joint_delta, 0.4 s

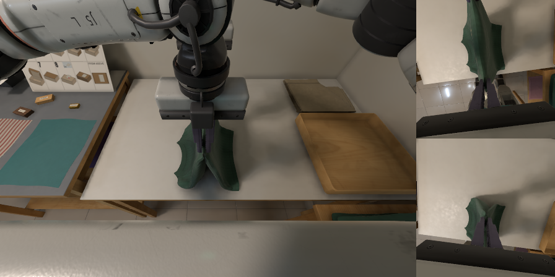R joints 106 0 -102 55 -70 90 54, 542 10 1060, 0 0 -100, 0 -100 0, 8. L joints 98 15 -80 113 -78 98 100, 323 10 1060, 1 1 -100, 1 -100 -1, 8. Torso joints 404. Base. Head 0 56. Camera 141 0 1361, 56 0 -83, 0 -100 0

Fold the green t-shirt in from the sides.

R535491518472518542489499 L563498515476566509491499 B500500500 E500500
